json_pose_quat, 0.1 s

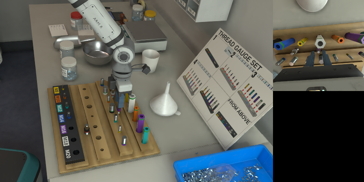R 656 46 67, 0 0 -100, 37 -93 0, 25. Base. Camera 694 -756 782, 2 77 -63, 99 6 10
{"arm": {"position": [0.656, 0.046, 0.067], "rotation": [0.001, -0.982, -0.188, 0.001], "gripper": 0.025}, "base": [0.000, 0.000, 0.000]}

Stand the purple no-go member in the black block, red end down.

{"arm": {"position": [0.656, 0.046, 0.053], "rotation": [0.001, -0.982, -0.189, 0.000]}}
